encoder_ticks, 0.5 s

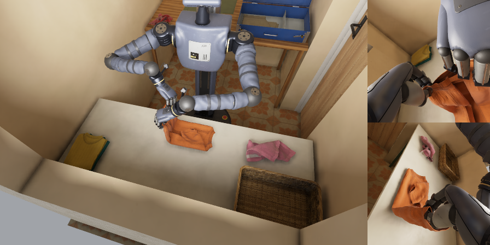R joints 68 53 -64 133 73 -68 -1, 416 -97 187, 20 -7 -98, 28 96 -1, 0, tips 16 45 122, 21 58 127, 4 53 125, -12 50 122, -28 51 109. L joints 79 19 -77 87 89 -54 -14, 536 -94 187, 3 -15 -99, -20 97 -15, 0, tips 13 -47 120, 19 -58 125, 4 -57 125, -12 -51 122, -27 -53 109. Torso joints 659. Base. Camera 1107 228 1110, -53 -20 -82, -27 96 -6
2817,2647,1316,3559,2875,1272,2040,0,16,45,122,21,58,127,4,53,125,-12,50,122,-28,51,109,2947,2262,1167,3043,3064,1436,1884,0,13,-47,120,19,-58,125,4,-57,125,-12,-51,122,-27,-53,109,659,0,0,2048

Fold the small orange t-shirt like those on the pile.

2840,2586,1305,3548,2856,1233,2082,0,16,53,119,20,47,123,5,51,123,-12,50,122,-28,51,109,2935,2305,1187,3071,3085,1434,1862,0,19,-69,109,19,-39,118,5,-48,121,-12,-52,122,-27,-53,109,659,0,0,2048
